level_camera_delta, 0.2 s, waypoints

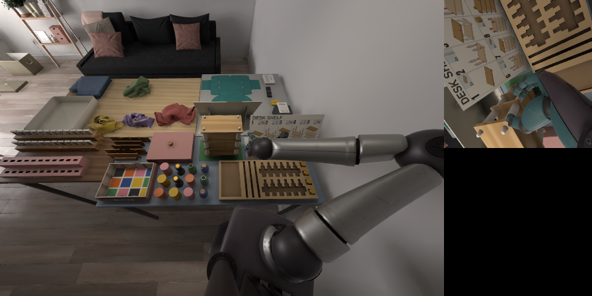R 144 601 437, -27 34 90, 37 90 -23, 38, tips 15 20 124, 24 73 125, 7 74 125, -10 40 66, -21 39 60. Camera 868, 0 84 54, 100 0 0

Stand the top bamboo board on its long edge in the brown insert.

R444490488515514516499t499499500i500501500m500501500r500500500l500500499
